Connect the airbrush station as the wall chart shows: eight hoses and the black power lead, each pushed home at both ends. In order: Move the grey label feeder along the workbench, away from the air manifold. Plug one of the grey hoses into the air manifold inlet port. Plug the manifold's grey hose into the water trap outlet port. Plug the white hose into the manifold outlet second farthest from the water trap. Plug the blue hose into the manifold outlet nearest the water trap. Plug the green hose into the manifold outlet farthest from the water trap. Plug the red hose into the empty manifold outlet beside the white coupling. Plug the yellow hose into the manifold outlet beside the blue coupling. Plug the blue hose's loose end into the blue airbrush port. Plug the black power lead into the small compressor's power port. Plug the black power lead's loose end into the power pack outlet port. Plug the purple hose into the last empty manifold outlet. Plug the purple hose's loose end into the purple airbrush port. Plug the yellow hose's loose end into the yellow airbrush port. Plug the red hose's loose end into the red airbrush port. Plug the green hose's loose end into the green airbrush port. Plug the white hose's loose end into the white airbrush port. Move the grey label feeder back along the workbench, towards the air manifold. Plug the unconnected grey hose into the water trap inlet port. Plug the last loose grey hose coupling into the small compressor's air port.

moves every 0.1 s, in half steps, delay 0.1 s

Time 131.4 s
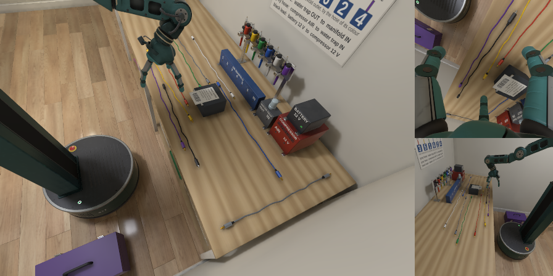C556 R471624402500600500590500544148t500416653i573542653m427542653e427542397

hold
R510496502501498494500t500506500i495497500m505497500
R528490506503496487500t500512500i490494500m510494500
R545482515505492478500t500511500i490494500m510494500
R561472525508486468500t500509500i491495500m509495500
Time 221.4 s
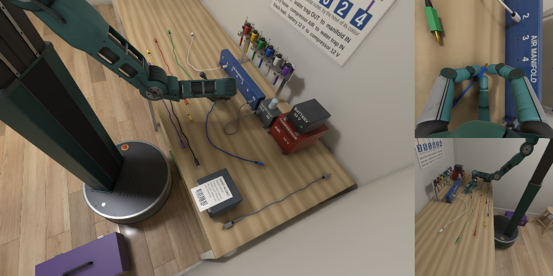C556 R533660430530564571592462495016t500484651i515509652m486508652e468606375

Ri496497500m498501501
Rt500497501
Ri496498500
Rt500505498i492495495m507496496
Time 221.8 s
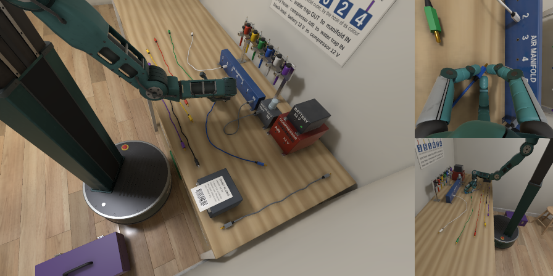C556 R533659430530564571592461495015t500484651i512507653m485508652e468606375

Rt500519490i475486481m525486483
Rt500531479i464479464m538478465
Rt500532476i468481465m538478462
Ri470483467
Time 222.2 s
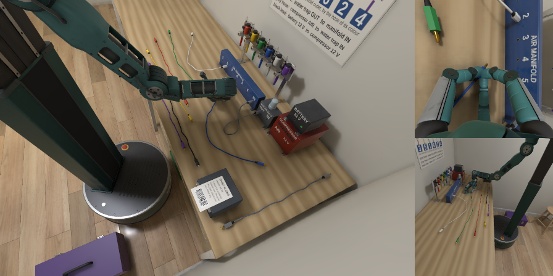C556 R533660430530564571592461495000t500490649i501501645m490506650e468606375

Rt500529478i471483468
Rm537479461
hold
hold
R500486500
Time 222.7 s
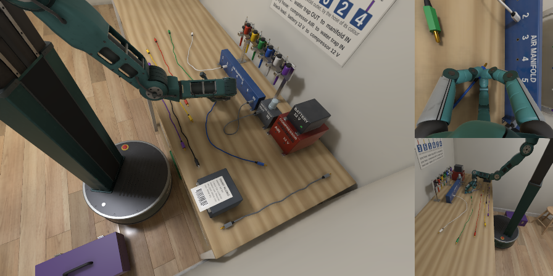C556 R533660430530564571592461495000t500490649i501500645m490506650e468606375

R502466499498504501500
R509450495496514498500t500527480i473485472m535480464
R508450488492524496500t500522485i478487479m530482472
R510466481490534498500t500520488i481489484m527484477
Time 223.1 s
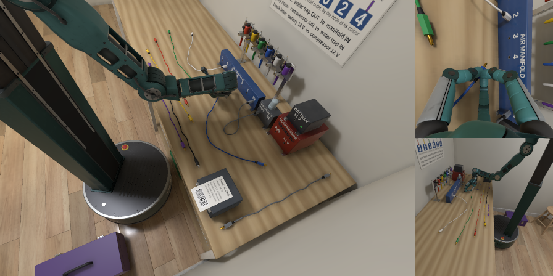C556 R534652429535566567591461490000t500490649i500500645m490506650e466607375

R514488479490540498500i481489483
R517500476492544496500
R517502476493544495500t500521487i480489482m528484476
R517500476496544495500
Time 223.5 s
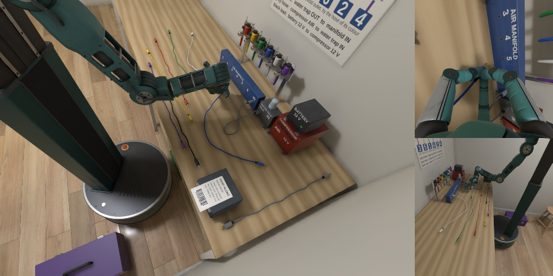C556 R537650424554569549584457467000t500490649i500500645m490506650e459611374

R517500476498544494500
R518500478501544494500
R520502481503540495500
R534504491506532495500
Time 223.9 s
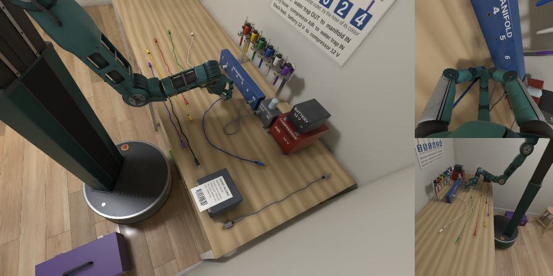C556 R542650419569567529568454443000t500490649i500500645m490506650e452614374

R545506502505524496500
R547506511502514496500
R540504514502506499500t500524484i477487478m532482471
R520502509500502500500t500527481i474485473m535480466
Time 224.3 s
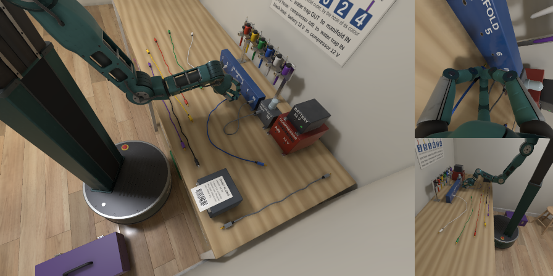C556 R551651419574564519558454432000t500490649i500500645m490506650e455613376

hold
Rt500522486i479488481m530483474
R500498500t500521487i480489483m528484476
hold
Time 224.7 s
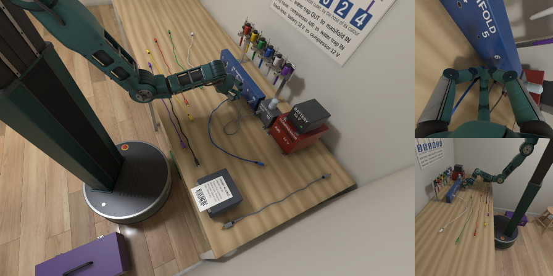C556 R552651420574565519557454432000t500490649i500500645m490506650e457611377

hold
hold
Ri480488482
Rm529483476
hold
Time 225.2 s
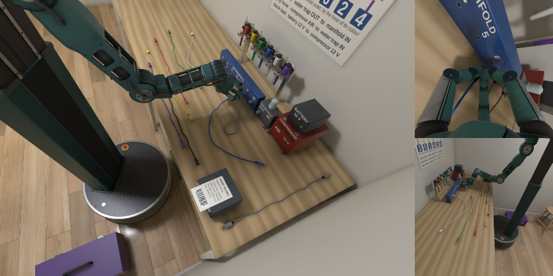C556 R552651420574565519557454432000t500490649i500500646m490506650e457611377

hold
R508500504502502499500m529483475
R513500507500504497500t500522486
R515498509
